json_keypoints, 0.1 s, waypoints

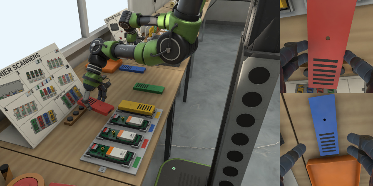R 502 -352 104, 0 0 -100, 3 100 0, 67, tips 0 -43 145, 12 42 147, -12 42 146. L 484 162 75, 2 -3 -100, 23 97 -2, 54, tips 0 35 145, 12 -35 147, -12 -35 146. Base. Camera 39 881 623, 27 -81 -52, -95 -32 0
{"right": {"points": [501.4, -352.7, 224.4, 500.3, -396.2, 104.4, 503.3, -308.7, 104.5], "thumb": [0.0, -42.9, 145.1], "index": [11.5, 41.7, 146.5], "middle": [-11.5, 41.8, 146.4]}, "left": {"points": [480.6, 165.4, 195.1, 492.0, 197.8, 74.4, 475.2, 126.2, 76.0], "thumb": [0.0, 35.3, 145.2], "index": [11.5, -35.4, 146.6], "middle": [-11.5, -35.3, 146.5]}, "base": [0.0, 0.0, 0.000]}

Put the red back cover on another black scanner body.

{"right": {"points": [501.2, -352.5, 224.5, 500.1, -396.2, 104.4, 503.0, -308.4, 104.6], "thumb": [0.0, -42.2, 145.1], "middle": [-11.5, 41.3, 146.5]}, "left": {"points": [475.0, 182.6, 196.6, 472.1, 206.6, 75.3, 495.1, 151.8, 78.5], "thumb": [0.0, 26.5, 144.1], "index": [11.5, -27.7, 145.6], "middle": [-11.5, -27.6, 145.4]}, "base": [-0.7, 0.0, 0.000]}
